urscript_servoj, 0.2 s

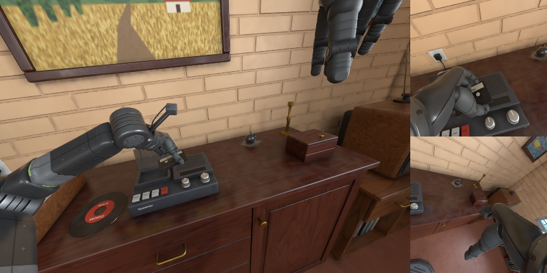R joints 151 7 -72 67 -86 112 -117, 437 15 388, 0 0 -100, 100 0 0, 96, tips 15 -12 123, 21 106 124, 4 106 125, -13 107 122, -28 104 102. L joints -40 101 81 122 69 -88 99, 496 376 143, 37 -25 -90, -63 -78 -4, 39, tips 15 -10 124, 15 -84 125, 6 -45 63, -10 -43 56, -22 -42 51. Torso joints 149. Camera 189 50 398, 76 50 -41, 50 -86 -11
servoj([2.6381, 0.1157, -1.2590, 1.1684, -1.5071, 1.9548, -2.0447]) # right
rq_move(0) # right
set_thumb([0.015, -0.012, 0.123]) # right
set_index([0.021, 0.106, 0.124]) # right
set_middle([0.004, 0.106, 0.125]) # right
set_ring([-0.013, 0.107, 0.122]) # right
set_little([-0.028, 0.104, 0.102]) # right
servoj([-0.7054, 1.7576, 1.4193, 2.1335, 1.2098, -1.5442, 1.7228]) # left
rq_move(150) # left
set_thumb([0.015, -0.010, 0.124]) # left
set_index([0.015, -0.084, 0.125]) # left
set_middle([0.006, -0.045, 0.063]) # left
set_ring([-0.010, -0.043, 0.056]) # left
set_little([-0.022, -0.042, 0.051]) # left
set_torso([0.149])

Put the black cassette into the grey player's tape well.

servoj([2.6373, 0.1163, -1.2599, 1.1682, -1.5082, 1.9542, -2.0459]) # right
servoj([-0.6642, 1.5698, 1.4250, 2.1711, 1.2496, -1.4974, 1.5259]) # left
rq_move(191) # left
set_thumb([0.016, -0.025, 0.123]) # left
set_index([0.016, -0.071, 0.124]) # left
set_ring([-0.010, -0.043, 0.055]) # left
